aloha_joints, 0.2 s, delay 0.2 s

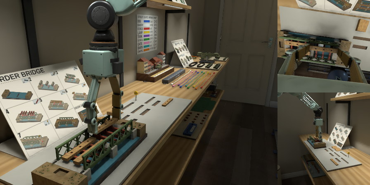R joints -25 54 70 3 54 24, 904 427 114, 0 4 -100, -1 -100 -4, 128. Torso joints 163. Camera 490 1019 430, 42 -86 -29, -90 -44 0
[-0.441, 0.950, 1.229, 0.046, 0.946, 0.422, 0.73, 0.163]

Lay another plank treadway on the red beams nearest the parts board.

[-0.441, 0.957, 1.232, 0.046, 0.935, 0.431, 0.71, 0.163]
